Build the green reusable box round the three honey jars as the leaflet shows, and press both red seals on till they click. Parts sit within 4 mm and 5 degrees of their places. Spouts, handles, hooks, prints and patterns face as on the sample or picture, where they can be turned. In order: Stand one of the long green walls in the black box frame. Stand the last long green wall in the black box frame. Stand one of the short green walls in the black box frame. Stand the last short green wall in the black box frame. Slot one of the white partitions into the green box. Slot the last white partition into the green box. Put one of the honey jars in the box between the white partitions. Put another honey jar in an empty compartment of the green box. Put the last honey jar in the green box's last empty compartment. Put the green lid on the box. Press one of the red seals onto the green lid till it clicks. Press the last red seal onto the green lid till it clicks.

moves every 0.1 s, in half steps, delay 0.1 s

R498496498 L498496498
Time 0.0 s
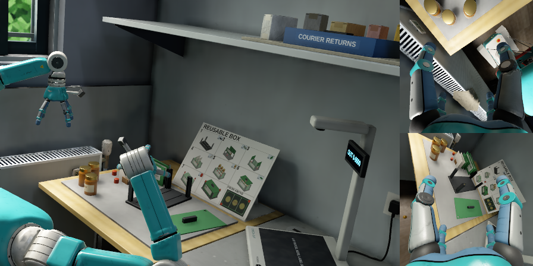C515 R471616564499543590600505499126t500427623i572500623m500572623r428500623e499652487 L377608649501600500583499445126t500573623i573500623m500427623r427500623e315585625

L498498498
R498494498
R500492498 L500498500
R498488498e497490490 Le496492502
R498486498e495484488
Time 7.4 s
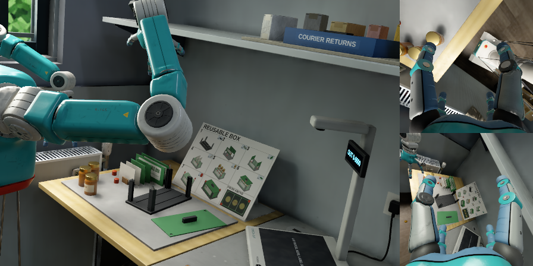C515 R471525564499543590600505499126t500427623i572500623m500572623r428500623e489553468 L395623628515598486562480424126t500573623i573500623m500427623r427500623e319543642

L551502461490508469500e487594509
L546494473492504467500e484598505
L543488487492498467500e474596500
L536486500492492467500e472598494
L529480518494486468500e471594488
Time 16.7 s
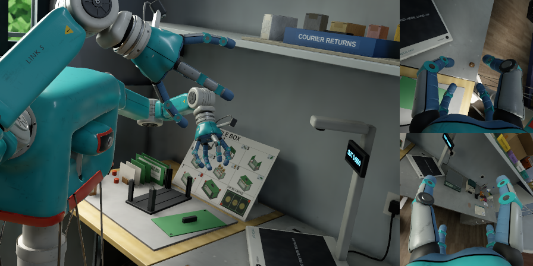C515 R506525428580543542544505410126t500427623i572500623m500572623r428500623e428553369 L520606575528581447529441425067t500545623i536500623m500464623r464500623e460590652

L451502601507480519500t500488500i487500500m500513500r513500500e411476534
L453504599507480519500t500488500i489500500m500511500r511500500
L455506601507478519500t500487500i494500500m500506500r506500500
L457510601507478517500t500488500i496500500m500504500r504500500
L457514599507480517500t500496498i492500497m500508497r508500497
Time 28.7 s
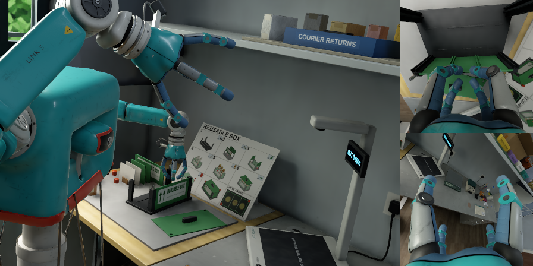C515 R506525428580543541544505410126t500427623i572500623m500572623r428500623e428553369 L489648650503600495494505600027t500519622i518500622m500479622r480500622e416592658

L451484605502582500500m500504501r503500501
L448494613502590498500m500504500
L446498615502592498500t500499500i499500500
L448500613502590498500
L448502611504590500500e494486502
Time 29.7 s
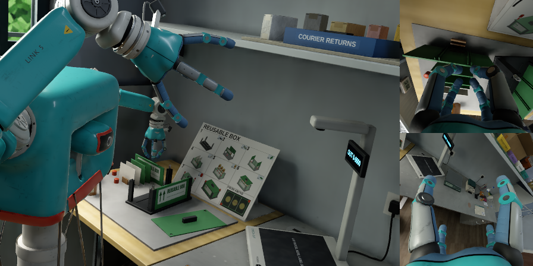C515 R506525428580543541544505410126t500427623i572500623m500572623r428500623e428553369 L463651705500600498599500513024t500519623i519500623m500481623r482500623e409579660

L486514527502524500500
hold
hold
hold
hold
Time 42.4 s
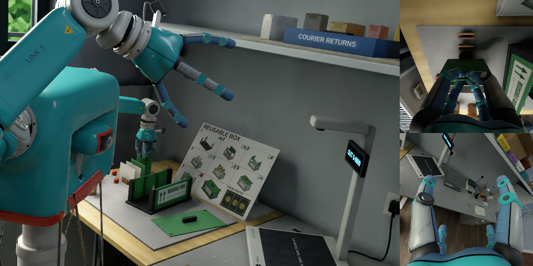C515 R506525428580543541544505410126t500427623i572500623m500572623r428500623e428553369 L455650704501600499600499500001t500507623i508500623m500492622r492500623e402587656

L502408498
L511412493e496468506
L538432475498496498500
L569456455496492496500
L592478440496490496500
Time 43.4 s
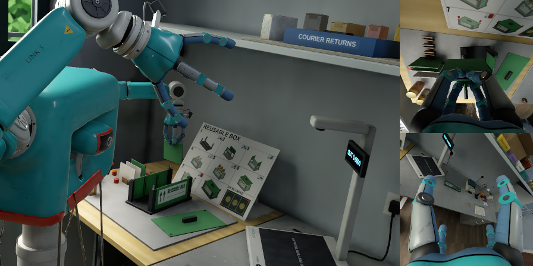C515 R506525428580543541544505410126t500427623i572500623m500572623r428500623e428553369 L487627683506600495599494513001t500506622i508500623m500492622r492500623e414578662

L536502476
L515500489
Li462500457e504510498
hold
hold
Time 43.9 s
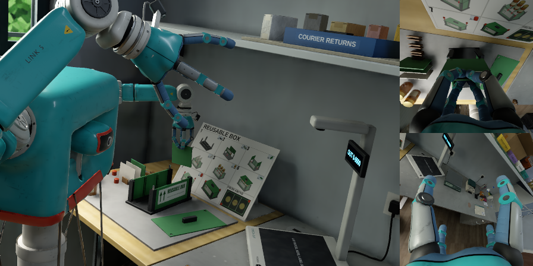C515 R506525428580543541544505410126t500427623i572500623m500572623r428500623e428553369 L494628679508600494599493515001t500506622i508500623m500492622r492500623e421579662

hold
hold
hold
hold
L498498500t500470474i462500456r540500458
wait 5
L500510494496500502500
L503520488494502504500
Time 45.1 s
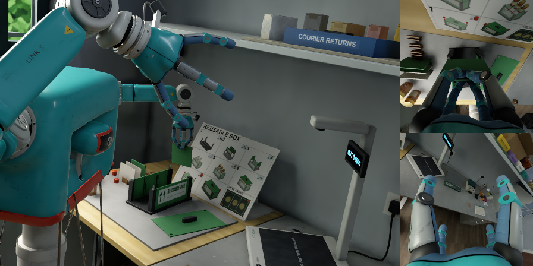C515 R506525428580543541544505410126t500427623i572500623m500572623r428500623e428553369 L494628679508600494599493515001t500506622i508500623m500492622r492500623e420579662

L505524492
L502524498
L500518500i462500455m499539458
L500510500
L498508500
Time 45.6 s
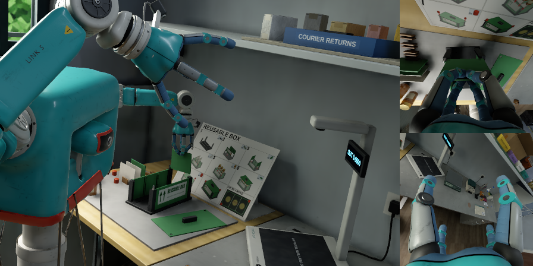C515 R506525428580543541544505410126t500427623i572500623m500572623r428500623e428553369 L495635677506599491599495515001t500506622i508500623m500492622r492500623e422582662

L498508500
L496506502
L496502504
L498502502502500502500
L502502498504500506500
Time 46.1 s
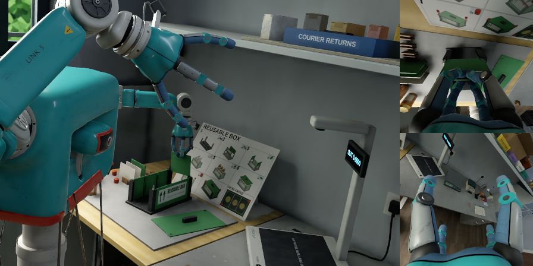C515 R506525428580543541544505410126t500427623i572500623m500572623r428500623e428553369 L494637677506599491599495515001t500506622i508500623m500492622r492500623e422583661

L504506496506500506500
L504510496506500506500
L504512496504500506500
L504512498504500504500i461500454m499539458r540500459
L502508498
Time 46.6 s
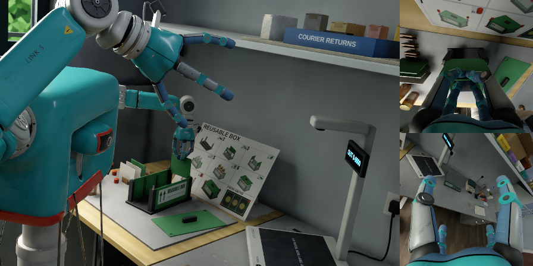C515 R506525428580543541544505410126t500427623i572500623m500572623r428500623e428553369 L495640677500600495599500514001t500506622i508500623m500492622r492500623e425582662

hold
L500498500
hold
L500502500
L500516500
L500532500t499471475i461500453m499539458
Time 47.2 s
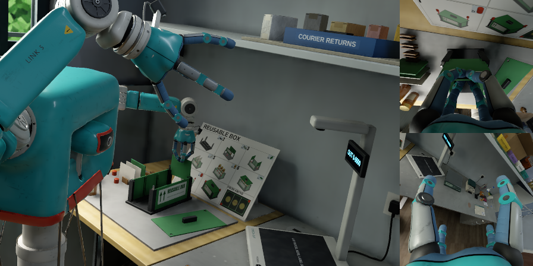C515 R506525428580543541544505410126t500427623i572500623m500572623r428500623e428553369 L496641676500600496599501514001t500506622i508500623m500492622r492500623e426583661

L500540500
L500540500
L498540500
L500538500
L500530500
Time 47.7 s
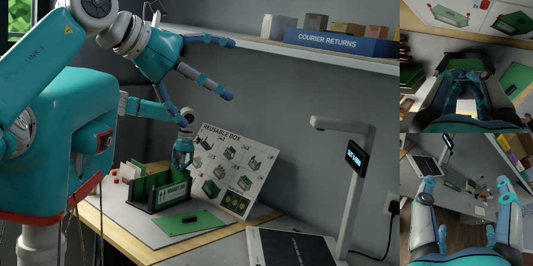C515 R506525428580543541544505410126t500427623i572500623m500572623r428500623e428553369 L496652676499600496599501514001t500507622i508500623m500492622r492500623e427588660

L500522502
L500510502
L498502500
hold
hold
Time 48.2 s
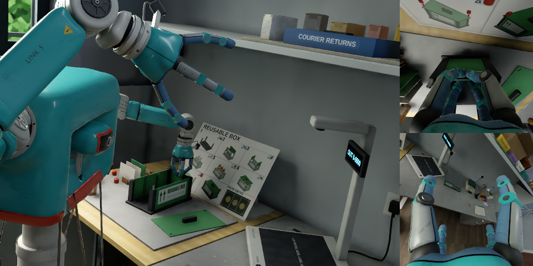C515 R506525428580543541544505410126t500427623i572500623m500572623r428500623e428553369 L496657676500600496599501514001t500507622i508500623m500492622r492500623e427590659

Lt499477482i466500466m499533470r533500472
L500498500t500491495i486500491m499513492r513500493
Lt500501500i501500500m500499500r499500500
L500496500t500502500i502500500m500498500r498500500
L498492500t500503500i503500500m500497500r497500500
L498486500t500503499i504500499m500497499r497500499
L500470500t500511499i511500499m500489499r490500499e496494502
L500456500t500512499i511500500m500489500r489500499
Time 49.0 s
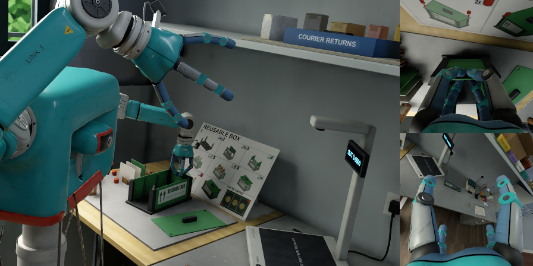C515 R506525428580543541544505410126t500427623i572500623m500572623r428500623e428553369 L496656676500600496599501514010t500511623i511500623m500488623r488500623e427589659

L500450500t500508501i507500501m500493501r492500501
L500454500t500502501r497500501
L498472500
Lm500501500
hold
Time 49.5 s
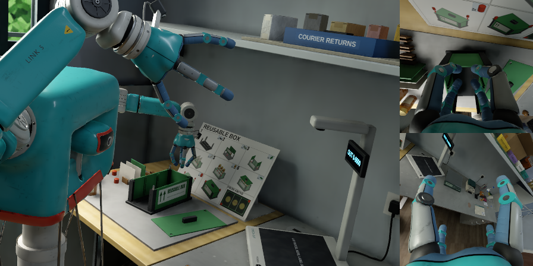C515 R506525428580543541544505410126t500427623i572500623m500572623r428500623e428553369 L496645676500600496599501514028t500521623i520500623m500479623r479500623e426585661

hold
R498492500 L500492500e502488502
R498480500e494478500 L500480500e501456508
R498464500e490460499 L500464500e503428510
R498450500e490448499 L498452500e505414510
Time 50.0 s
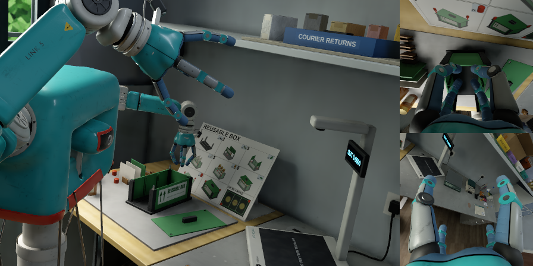C515 R506524428580543541544505410126t500427623i572500623m500572623r428500623e427551369 L496644676500600496599501514027t500520623i520500623m500480623r480500623e426581662

R500446500e492444501 L498448500e505414508
R500456500e494454500 L498458500e506432504
R500458500e494456500 L500458500e506434502
R500460502e494458500 L500460500e510430503
R498472500e492468497 L498472500e512438503
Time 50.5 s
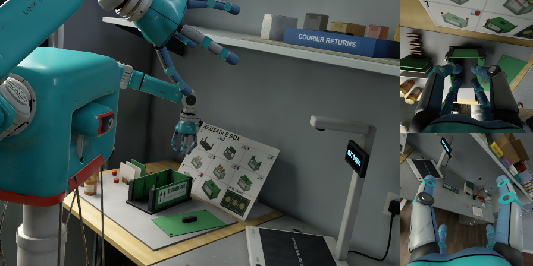C515 R506511428580543541544505410126t500427623i572500623m500572623r428500623e425537369 L496631676500600496599501514027t500520623i520500623m500480623r480500623e427559663

Re494486498 L498488500498500500500e510462503
R500496500 Le504484500
hold
hold
hold
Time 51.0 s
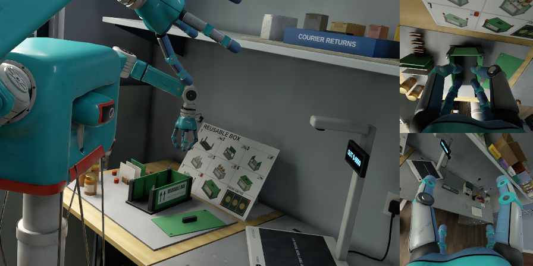C515 R506508428580543541544505410126t500427623i572500623m500572623r428500623e424533369 L496628677500600496599501515027t500520623i520500623m500480623r480500623e429550664

L475510510500502500500t500498499i498500499m500501499r502500499
L448524524502504500500t500494498i492500497m500507497r508500497
L427536535502506500500t500498500i498500500m500502500r502500500
L417542540502508498500t500496498i493500497m500507497r507500497
L413544542502508498500t500502501i502500501m500498501r498500501
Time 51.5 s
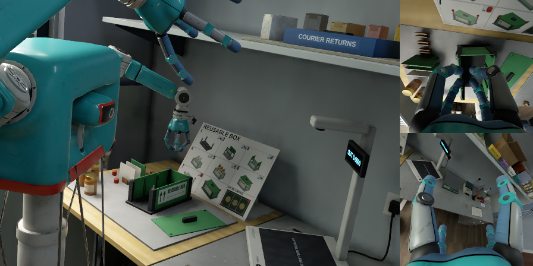C515 R506508428580543541544505410126t500427623i572500623m500572623r428500623e424533369 L486633681499600497599501512020t500517622i516500622m500484622r484500622e423550664

L413544544502510500500i502500501m500498501r498500501
L417542542502510500500
L421540539502508498500
L427536535502506500500m500499501
L434532531502506500500
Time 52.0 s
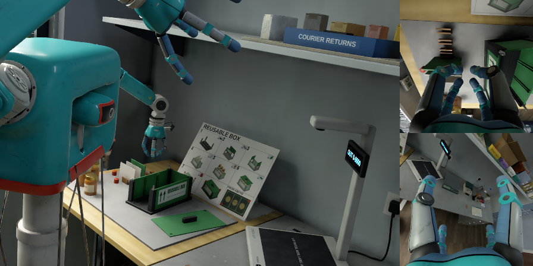C515 R506508428580543541544505410126t500427623i572500623m500572623r428500623e424533369 L463645693501600499600499503023t500518623i517500623m500482623r482500623e409554662

L446526526
L458520521500504500500
L477510512
L492502503
hold
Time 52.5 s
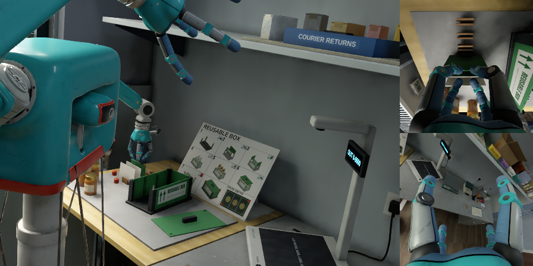C515 R506508428580543541544505410126t500427623i572500623m500572623r428500623e424533369 L450652699501600499600499499024t500518623i518500623m500481623r482500623e404559660

hold
hold
hold
L502498500
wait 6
L500512502
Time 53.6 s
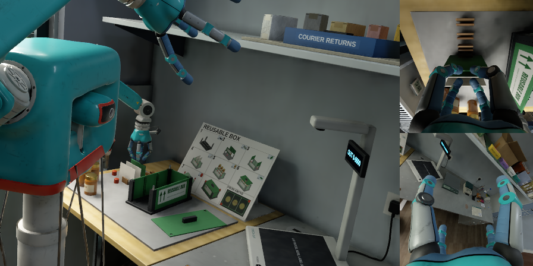C515 R506508428580543541544505410126t500427623i572500623m500572623r428500623e424533369 L450652699500600499600500499024t500518623i518500623m500481623r482500623e404559660

L500524502
L500526502
L500522502t500496500i497500500m500505500r504500500
L498514500t500495500i496500500
L498504500t500495500i496500500m500506500r505500500
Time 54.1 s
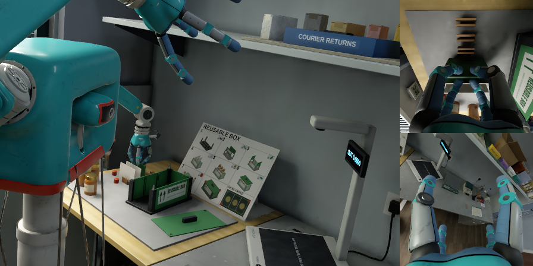C515 R506508428580543541544505410126t500427623i572500623m500572623r428500623e424533369 L450658700500600499600500499022t500518623i517500623m500482623r483500623e405563660

L498500500t500495500i495500500m500506500r505500500
Lt500495500i495500500m500506500r505500500
Lt500495500i495500500m500506499r505500500
Li495500500m500506499r505500500
Lt500499500i498500500m500502499r501500500
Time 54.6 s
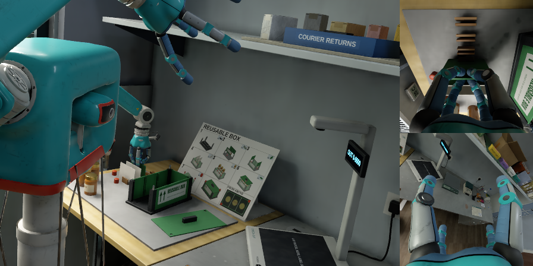C515 R506508428580543541544505410126t500427623i572500623m500572623r428500623e424533369 L450659700500600499600500499007t500510624i511500623m500490624r489500624e406564659

Lt500487492i482500488m500520487r519500488
L500494500t500475481i467500471m500534470r533500471
L500468500t500469472i461500457m500541455r540500456e488482501
L500438500i462500460m500539458r538500459
L500420498t500472475
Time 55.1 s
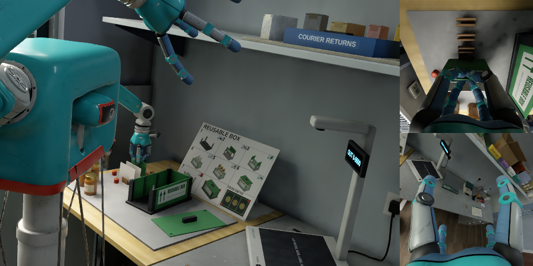C515 R506508428580543541544505410126t500427623i572500623m500572623r428500623e424533369 L450654700500600499600500500002t500507622i508500622m500492622r492500622e405562660

L500416498i462500459
L500416496e476452498
L503416490e463478489
L507432460500496500500e451502483
L513452427502494502500e451526479
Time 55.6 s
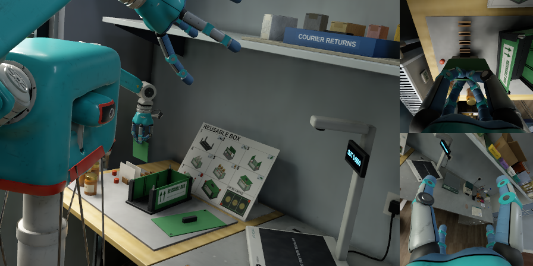C515 R506508428580543541544505410126t500427623i572500623m500572623r428500623e424533369 L450632698501600500600499500001t500507622i508500622m500492622r492500622e398549660

L519474403504494502500e456550475
R500498500 L524490391504492502500e468576472
L524498387502490502500e482582473
L526498384502492502500e495558482
L524498385502492502500e508530495
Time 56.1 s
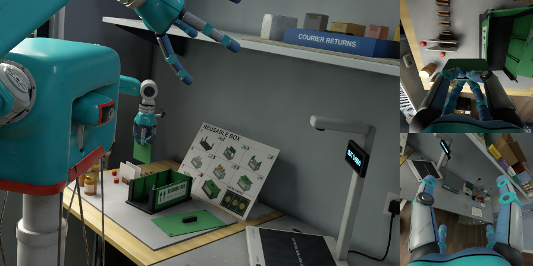C515 R506508428580543541544505410126t500427623i572500623m500572623r428500623e424533369 L456628669499600502600501507001t500507622i508500622m500492622r492500622e387564653

L524498383502492502500e520520503
L524500385502492502500e532524506
L523500393502492502500e543512515
L518502411502494502500e547506517
L513504431500494502500
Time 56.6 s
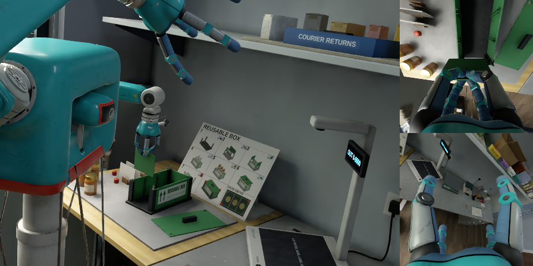C515 R506508428580543541544505410126t500427623i572500623m500572623r428500623e424533369 L463628639496600505599503514001t500507622i508500622m500492622r492500622e393570654

L509502461
L503500484500498500500
hold
L500498498
hold
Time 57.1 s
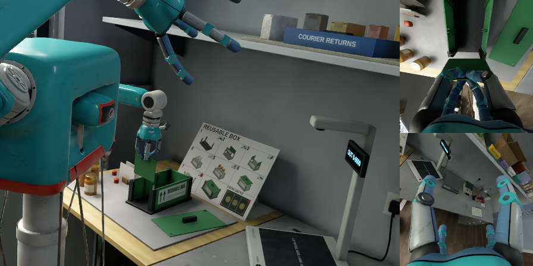C515 R506508428580543541544505410126t500427623i572500623m500572623r428500623e424533369 L464629631495600505599504516001t500507622i508500622m500492622r492500622e399572655

hold
hold
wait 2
L500508506496502506500
L499518508493504512500
L500522506
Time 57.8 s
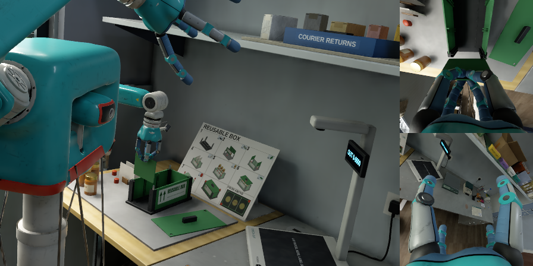C515 R506508428580543541544505410126t500427623i572500623m500572623r428500623e424533369 L464630632492600503599507515001t500507622i508500622m500492622r492500622e400572655

L500520502498502502500t500473477i462500458
L498514500
L498510500500500500500
L500508500
L502506500
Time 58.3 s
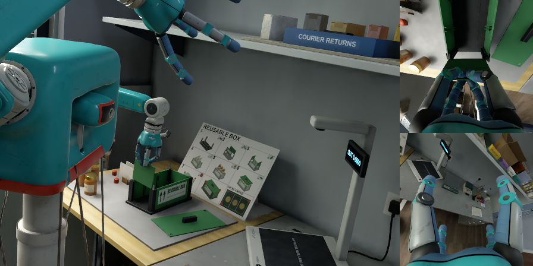C515 R506508428580543541544505410126t500427623i572500623m500572623r428500623e424533369 L464635632490599501599510514001t500507622i508500622m500492622r492500622e401574655

L502504498
L502504498
L500504500498500498500
L496504502496500494500
L494506504495500492500
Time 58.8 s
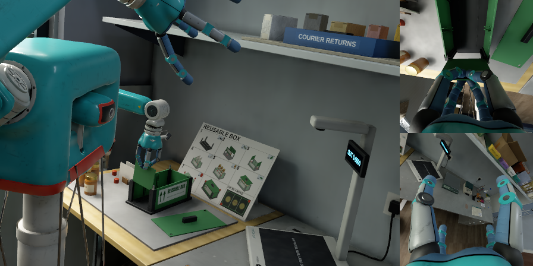C515 R506508428580543541544505410126t500427623i572500623m500572623r428500623e424533369 L464637632491600501599509514001t500507622i508500622m500492622r492500622e402575655

L494508504494500494500
L496512504496500496500
L496514502496500496500
L496510502
hold
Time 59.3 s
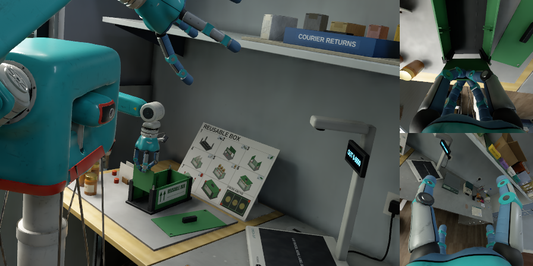C515 R506508428580543541544505410126t500427623i572500623m500572623r428500623e424533369 L463640633496600497599504513001t500507622i508500622m500492622r492500622e396575652

L500498500
hold
L500500500
L500516500
L500532500
L500538500
L500540500
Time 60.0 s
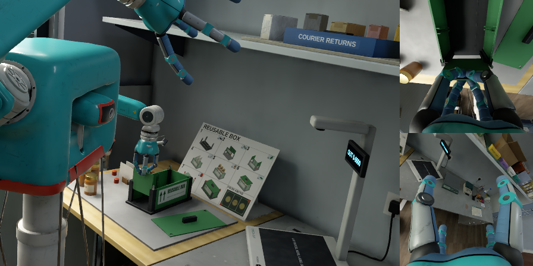C515 R506508428580543541544505410126t500427623i572500623m500572623r428500623e424533369 L463645633496600497599504513001t500507622i508500622m500492622r492500622e396577652

L500540500
L498538500
L500532500i462499457r538499458
L500522500
L500510500
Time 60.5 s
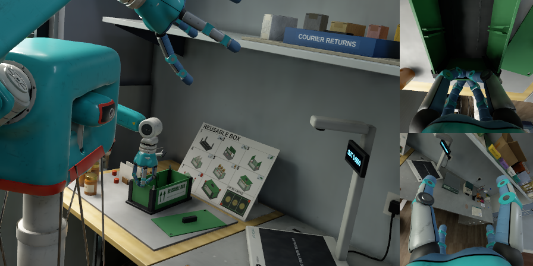C515 R506508428580543541544505410126t500427623i572500623m500572623r428500623e424533369 L463656633496600497599504513001t500507622i508500622m500492622r492500622e397582649

L498502500
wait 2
L500498500t500479484i467499470m500533471r532499471
Lt500492495i487500492m500513492r513500492
L500496500t500501500i501500500m500499500r499500500
Lt500502500i502500500m500498500r498500500
L500492500t500503500i503500500m500497500r497500500
L498484502t500503500i504500500m500496500r497500500
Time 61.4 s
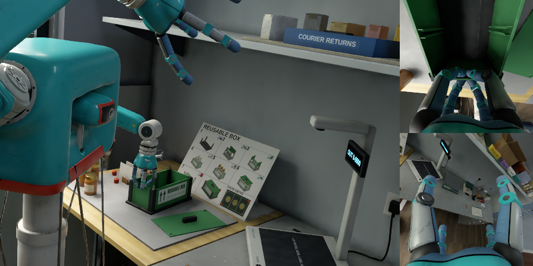C515 R506508428580543541544505410126t500427623i572500623m500572623r428500623e424533369 L463657633496600497599504513006t500510622i510500623m500490623r490500623e397583649

L498460506t500510500i510500500m500490500r490500500
L495440518t500511500i510500500m500490500r490500500
L484448551500504500500t500507500i507500500m500493500r493500500
L474470586500506498500t500500501i501500501m500499500r499500501e466454506
L468486608500508498500e466458502
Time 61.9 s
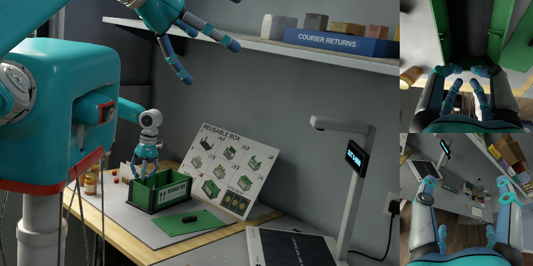C515 R506508428580543541544505410126t500427623i572500623m500572623r428500623e424533369 L462647638496600497599504512027t500521622i519500622m500480623r481500623e394575652

L468496612502508498500e474468500
L468498614502508498500t500499500r501500500
L468498612502508498500
L470502608502508498500
L471510602500506496500
